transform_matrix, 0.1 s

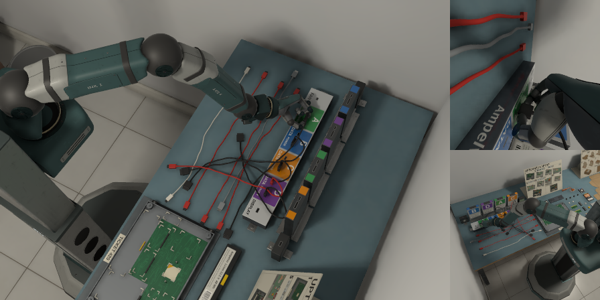R 555 -523 40, 4 -80 -60, 100 2 3, 8, tips 17 30 107, 18 62 108, 7 45 62. Base. Camera -187 -818 1431, 34 30 -89, 54 -84 -7
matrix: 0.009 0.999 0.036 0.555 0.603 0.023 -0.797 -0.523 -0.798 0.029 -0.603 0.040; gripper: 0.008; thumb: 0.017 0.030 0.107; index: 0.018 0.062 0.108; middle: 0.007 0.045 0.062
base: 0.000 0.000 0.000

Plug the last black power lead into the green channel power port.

matrix: 0.012 0.999 0.037 0.555 0.604 0.022 -0.797 -0.523 -0.797 0.032 -0.603 0.040; gripper: 0.000; thumb: 0.017 0.032 0.106; index: 0.018 0.060 0.107
